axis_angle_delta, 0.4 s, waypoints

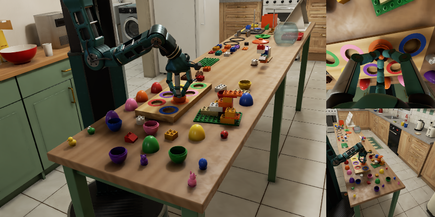R 172 355 61, 0 0 -100, 30 -95 -1, 12, tips 0 -11 153, 12 7 153, -15 9 152. Base. Camera 1240 278 487, -91 1 -41, 4 100 -8

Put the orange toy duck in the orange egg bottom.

position: 0.0 0.0 0.5; gripper: 1.6; thumb: 0.0 -0.2 0.0; index: 0.2 0.1 0.0; middle: -0.2 0.1 0.0
base: 0.0 0.0 0.0
